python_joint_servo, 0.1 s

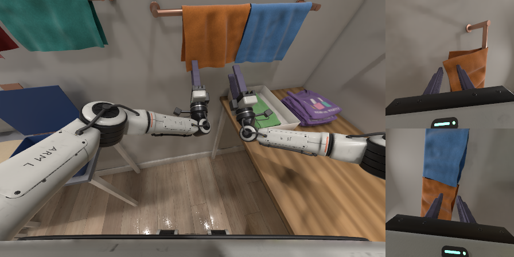R joints 65 40 -99 91 -67 -68 43, 667 -168 1017, 88 16 45, 45 6 -89, 44. L joints 76 -4 -118 61 -31 -90 33, 693 -6 1024, 89 9 45, -45 -7 89, 44. Torso joints 314. Base. Head 0 50. Camera 147 0 1279, 64 0 -77, 0 -100 0
right.servo_j([1.136, 0.699, -1.729, 1.580, -1.168, -1.179, 0.756])
right.gripper.move(0.044)
left.servo_j([1.330, -0.062, -2.054, 1.061, -0.541, -1.576, 0.571])
left.gripper.move(0.044)
torso.move(0.314)
base.move(0.000, 0.000, 0.000)
head.move(0.001, 0.872)

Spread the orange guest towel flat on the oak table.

left.servo_j([1.345, -0.058, -2.043, 1.053, -0.535, -1.553, 0.566])
